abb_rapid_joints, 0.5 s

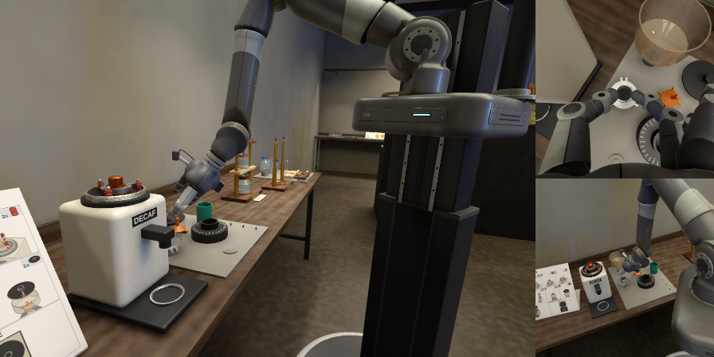R joints 51 58 7 116 -8 -34 92, 523 -379 122, 55 -27 -79, -42 -91 1, 21, tips 0 -23 176, 30 125 157, 0 21 178, -30 122 159. Torso joints 913. Base. Camera 712 381 388, -54 -81 -21, -84 55 3
MoveAbsJ [50.8,57.7,6.8,115.5,-8.0,-34.0,91.7], vmax, fine, tool0;
g_MoveTo 20.8;
Set_thumb [0.0,-23.0,175.6];
Set_index [30.3,124.6,157.0];
Set_middle [0.0,21.1,178.3];
Set_ring [-30.3,122.4,159.1];
Set_torso [913.4];
Set_base [0.0,0.0,0.0];

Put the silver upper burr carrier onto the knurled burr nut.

MoveAbsJ [50.4,61.7,6.0,113.7,-6.4,-37.8,91.0], vmax, fine, tool0;
g_MoveTo 20.9;
Set_thumb [0.0,-23.1,175.5];
Set_index [30.3,124.3,157.2];
Set_middle [0.0,20.8,178.2];
Set_ring [-30.3,125.4,156.1];
